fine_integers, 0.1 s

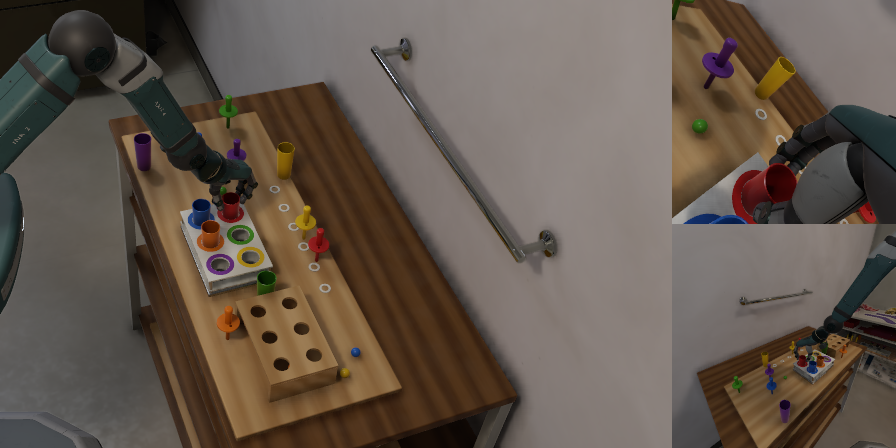R 518 330 902, 0 0 -100, 83 56 0, 32, tips 15 22 124, 24 70 126, 6 70 125. Base. Camera 488 -1052 2302, 13 68 -72, 99 -7 10
51845,33043,90178,-14729,-27735,-34,3238,1499,2242,12434,2393,6966,12567,629,6993,12523,0,0,0

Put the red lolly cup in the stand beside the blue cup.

51882,32965,90163,-14724,-27731,-20,4449,1498,1442,12434,2393,7866,12567,629,7893,12523,0,0,0
